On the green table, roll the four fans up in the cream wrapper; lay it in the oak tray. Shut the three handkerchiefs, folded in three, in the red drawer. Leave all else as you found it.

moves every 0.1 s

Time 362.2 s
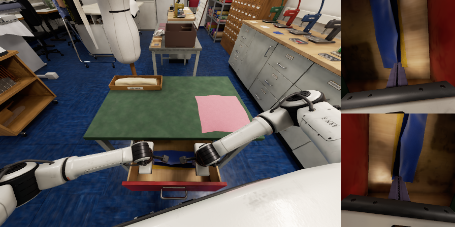C549 R535669300500598520501480598002e596563305 L476669302500598520499520402002e409584260 E486549

R500499500498500500520 L500500500498500500520
R500499501497500500500 L500499501497500500500
R500499501498500500500
L500500500499500500500
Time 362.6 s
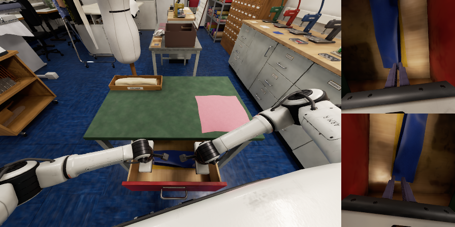C549 R535668301500598517501483598022e597562305 L476668302500598517499517402018e409584261 E486549

hold
hold
hold
hold
R500498499498500500503 L500497499499500500503
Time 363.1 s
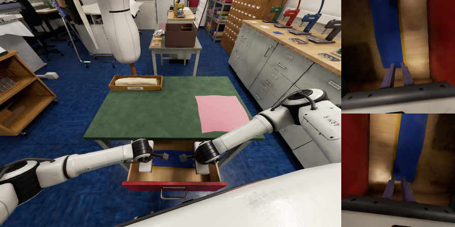C549 R535668301500598517501483598022e597562305 L476668302500599517499517401022e409584261 E486549

R500495499497500500507 L500494499497500500507
R500492499497500500500 L500492499497500500500
R500490499496500500500 L500491499496500500508
R500488499496500500500 L500489499496500500500
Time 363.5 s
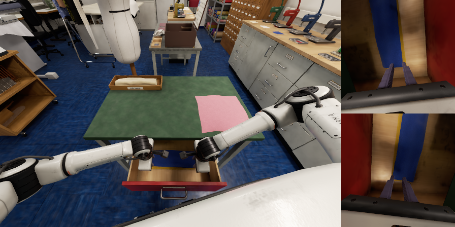C549 R535665300500599512501488599029e598559305 L476665302500599512499512401030e409582262 E486549

R500485499496500500500 L499485499497500500500
R500479498497500500500 L500478498497500500500
R500472498497500500500 L500472498496500501500
R500468498497500500500e507479500 L500468498496500501500
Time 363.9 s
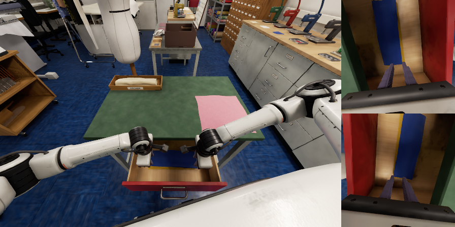C549 R535657299500600508501492600029e601553305 L476657301500600508500508400030e408579264 E486549

R500467498497500500500e506478500 L500467498497500500500e497484508
R500471498497500499500 L499471498498500500500e497485507
R501478499 L500478499498500500500
R500489499499500500500 L500488499
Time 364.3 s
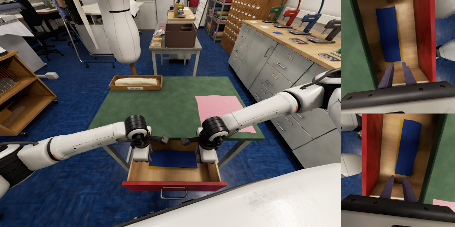C549 R535643299500600504501496600029e604545304 L476643300500600504500504400030e407573267 E486549

R500497500
hold
hold
R500489502500499500503 L500489502500499500503
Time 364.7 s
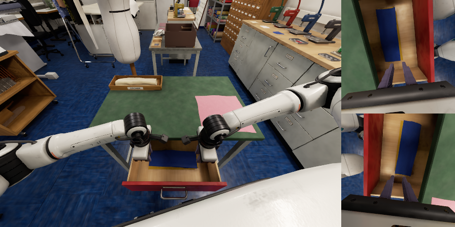C549 R535642299500600503501497600029e604545304 L476642300500600503500503400030e407572267 E486549

R500477505499498500507 L500477503500498500506
R499468507499497500500 L500469504500497500500
R499465507500496500510 L500466504499496500509
R499467509500496500500 L500467505499496500500
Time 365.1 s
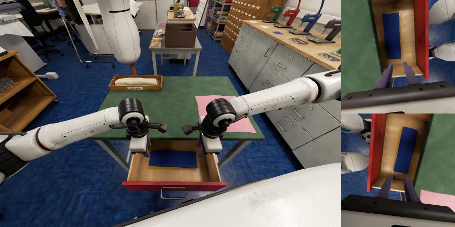C549 R535627302499600503496497600039e607539302 L476628302500600503505503400039e407567270 E486549

R499473510499496499500 L500472506499496500500
R499482513499495499500 L500482507499495500500
R498490517500495500503e497490501 L500490509500495500503
R499495522500495500500e495493502 L501495513500495500500
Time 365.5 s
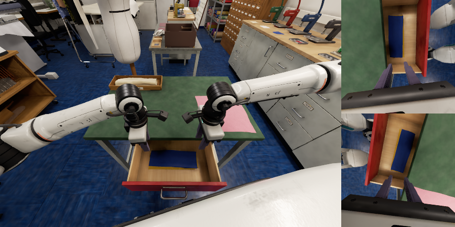C549 R534621307499600502490498599042e607534302 L476621305500600502511502401042e408563272 E486549

R498496528500494500500 L501496517499494500500
R498497535499493500500 L501497521499493500500
R498497540500493500503 L500497525500493500503
R498498544500493500500 L501497527501493500500
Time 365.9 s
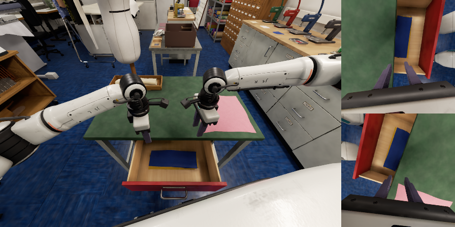C549 R533619322499600501480499598045e604533304 L476619314500600501521501402045e412562275 E486549

R498498548500493500500 L501498529501492500500
R497498550500492500500 L502498531500492500500
R497498551501492500500 L501498532500493500500
R498499551501493500500e476500512 L501498531500493500500
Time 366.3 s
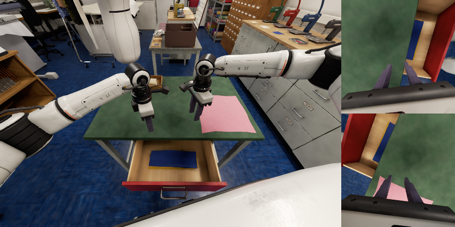C549 R532618344499600500468500595045e597534308 L477618327500600500532500405045e419559279 E486549

R497499550501493500503 L501498530501493500503
R497498548501493500500 L501498529501493500500
R498499545501493500500 L501499528501494500500
R499499541501494500500 L501499525501494500500
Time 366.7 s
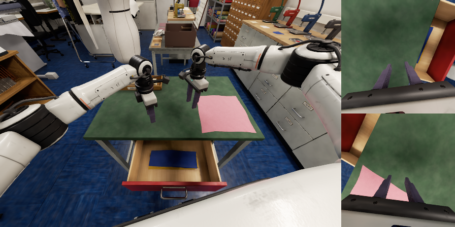C549 R531618367499600499457500590048e584536313 L477618341500600500543500410048e429556282 E486549

R499499536501495499500 L501499522501495500500
R498499529501496499500 L501499517501496500500
R499500522501497500500 L501499513500497500500
R500500512 L500499508
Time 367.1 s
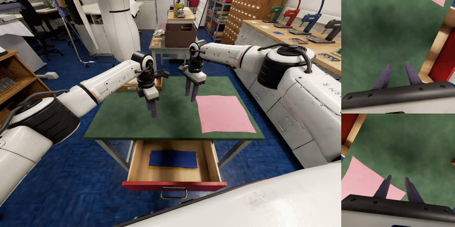C549 R530617378499600499452501588048e571539316 L478617348500600499548499412048e437553284 E486549

hold
hold
hold
B501500499
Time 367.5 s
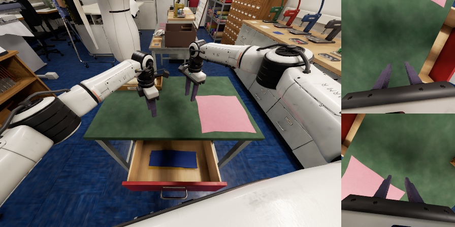C549 R530617379500600500452500588048e570539316 L478617348500600500548500412048e438552284 E486549

B501500492
B500500479
R501500500 B500500465
R502500500 L502500500 B500500452
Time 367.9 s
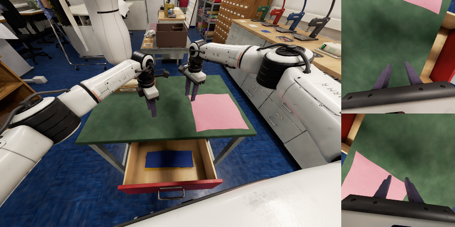C549 R530617379500600500452500588048e569539317 L478617348500600500548500412048e436553283 E486549

L502500500 B500500442
R501500500 B500500434
R501500499 B500500430
B500500429
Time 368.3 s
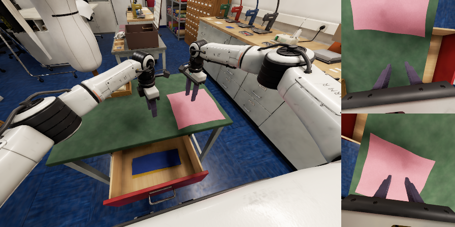C549 R531617378500600500452500588048e568539318 L478617348500600499548499412048e436552282 E486549

B500500432
L500500500 B500500438
B500500446
B500500457
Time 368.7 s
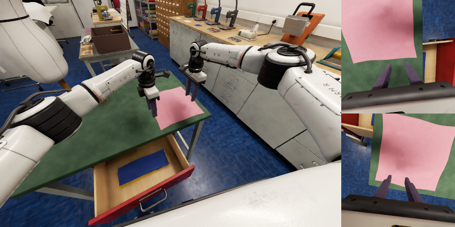C549 R531617379499600500452500588048e569539317 L478617348500600499548500412048e437552283 E486549

R499500500 B500500470
L499500500 B500500485
R498500500 L498500500
R498500500
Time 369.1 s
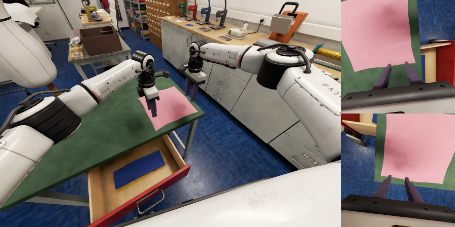C549 R530617379499600500452500588048e571539316 L478617348500600500548500412048e438552284 E486549

hold
hold
R500501500 L500501500
R499504501 L499504501
R499508501 L499508502
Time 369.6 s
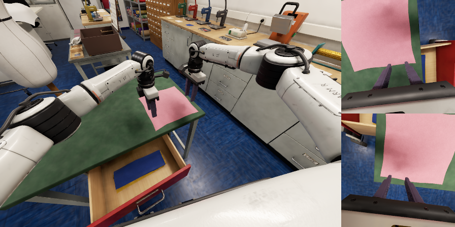C549 R530618379500600500452500588048e570540316 L478617348500600500548500412048e438553284 E486549

R499512501 L499512502
R499514502500499500500 L499515503500499500500
R498516502 L499516503
R498516503 L498516503
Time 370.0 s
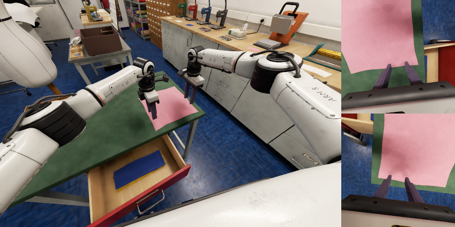C549 R529624379499600499452500588048e568543316 L477624349500600499549499413048e440555284 E486549

R499515502 L498515503
R498513502 L499513503
R498511502501499500500 L499511503501499500500
R499509501 L499509502
